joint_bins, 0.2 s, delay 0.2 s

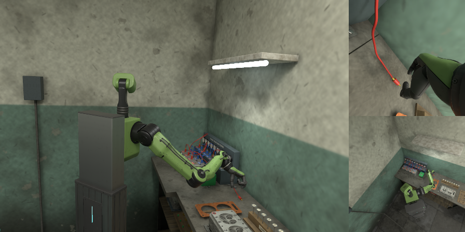R joints 16 47 84 -92 33, 441 -596 859, -39 -30 -87, 60 -80 1, 14, tips 17 26 107, 17 68 108, 6 44 74, -10 40 66. Torso joints 666. Base. Camera -910 -843 1513, 87 47 -16, 48 -88 5

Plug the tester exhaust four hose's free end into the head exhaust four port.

128 127 126 129 128 37 128 128 128 128 128 128 128 128 128 128 128 128 128 128 128 128
